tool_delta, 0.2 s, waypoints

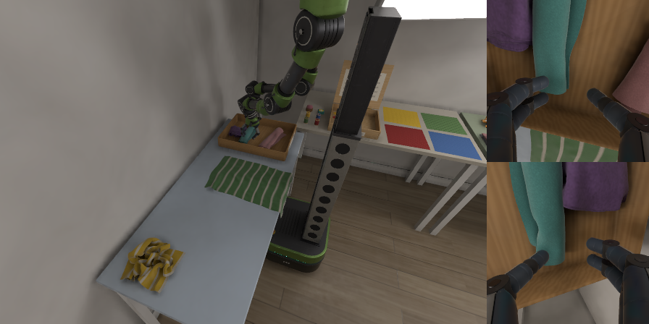R 57 873 1459, -29 95 11, -89 -31 34, 47, tips 0 -33 146, 12 31 147, -12 31 147. L 34 881 1267, -19 98 7, 91 20 -35, 47, tips 0 33 145, 12 -31 147, -12 -32 147. Base. Camera 1760, 0 66 75, 100 0 0

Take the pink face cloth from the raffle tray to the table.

R500479486502499502522t500489500i500511500m500511500 L500512491499501503540t500520500i500479500m500479500 B500500500
